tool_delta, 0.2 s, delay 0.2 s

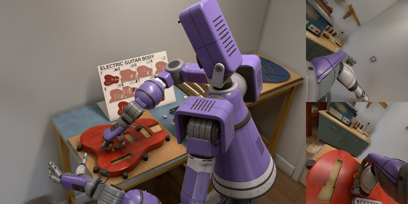R -131 1119 1182, 1 100 1, -95 1 -32, 11, tips 17 28 106, 18 64 108, 6 45 63, -11 43 56. L -248 872 859, -32 0 95, 94 -12 31, 96, tips 15 12 123, 21 -106 124, 4 -106 125, -13 -107 122. Base. Camera 1181, 3 58 81, 100 -5 0

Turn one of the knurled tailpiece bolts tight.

R499503498499500443499t500500500i499501500m500498509r501497508 L500500500 B500500500
